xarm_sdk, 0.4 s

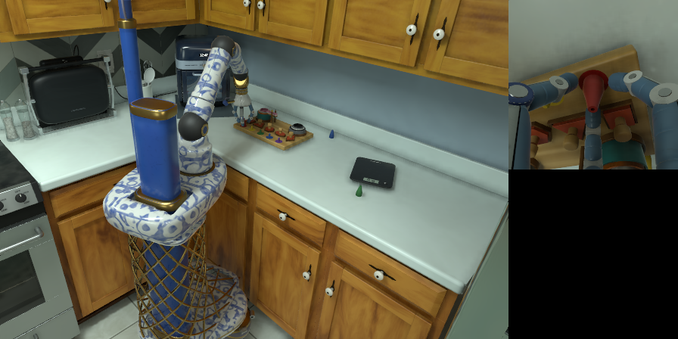R 580 28 55, 5 -7 -100, 95 32 2, 37, tips 0 -26 147, 23 13 147, -23 13 147. Base. Camera -1049 -700 795, 81 32 -50, 40 -92 4
arm.set_servo_cartesian([580.0, 28.2, 54.5, 178.8, 4.5, 108.3])
arm.set_gripper_position(219)
arm.move_thumb(0.0, -26.2, 146.6)
arm.move_index(22.6, 13.2, 146.6)
arm.move_middle(-23.0, 13.3, 146.7)
base.move(0.0, 0.0, 0.0)

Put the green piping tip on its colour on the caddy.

arm.set_servo_cartesian([575.7, 20.2, 80.7, 178.7, 4.5, 108.3])
arm.set_gripper_position(205)
arm.move_thumb(0.0, -25.7, 146.5)
arm.move_index(21.6, 12.2, 146.6)
arm.move_middle(-22.0, 12.2, 146.7)
